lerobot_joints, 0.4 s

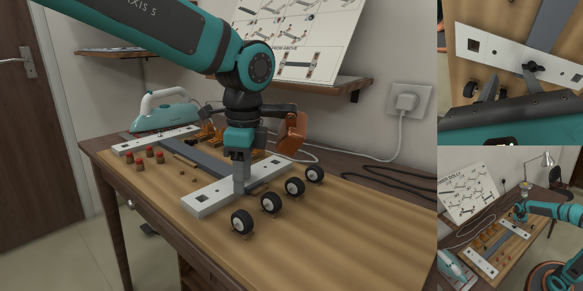R joints -11 -10 125 0 65 50, 516 91 819, 0 0 -100, 62 78 0, 52. Camera 315 -322 1084, 32 87 -38, 94 -35 -2
{"j1.pos": -11.4, "j2.pos": -9.7, "j3.pos": 124.5, "j4.pos": -0.2, "j5.pos": 64.9, "j6.pos": 49.7, "grip.pos": 47}

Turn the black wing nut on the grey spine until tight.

{"j1.pos": -16.1, "j2.pos": -9.6, "j3.pos": 124.5, "j4.pos": -0.1, "j5.pos": 65.0, "j6.pos": 54.5, "grip.pos": 47}
